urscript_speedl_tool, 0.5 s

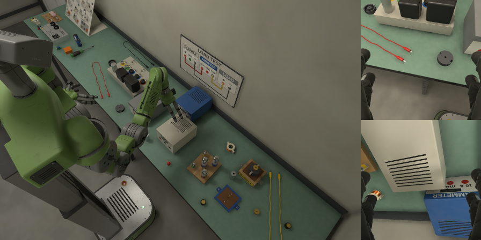R -40 1043 758, 24 96 -13, -46 23 86, 126, tips 18 -74 147, 18 74 147, -18 74 147, -18 -74 147. L -543 1028 868, 45 61 65, 81 3 -59, 126, tips 18 74 147, 18 -74 147, -18 -74 147, -18 74 147. Base. Camera 1245, 0 83 56, 100 0 0

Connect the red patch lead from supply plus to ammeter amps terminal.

speedl(in_tool([0.028, -0.050, 0.068, 0.27, 0.13, -0.47]), a=5) # right
rq_move(0) # right
set_thumb([0.000, 0.000, 0.000]) # right
set_index([0.000, 0.000, 0.000]) # right
set_middle([0.000, 0.000, 0.000]) # right
set_ring([0.000, 0.000, 0.000]) # right
speedl(in_tool([0.000, 0.000, 0.000, 0.00, 0.00, 0.00]), a=5) # left
rq_move(0) # left
set_thumb([0.000, 0.000, 0.000]) # left
set_index([0.000, 0.000, 0.000]) # left
set_middle([0.000, 0.000, 0.000]) # left
set_ring([0.000, 0.000, 0.000]) # left
set_base([0.000, 0.000, 0.000])
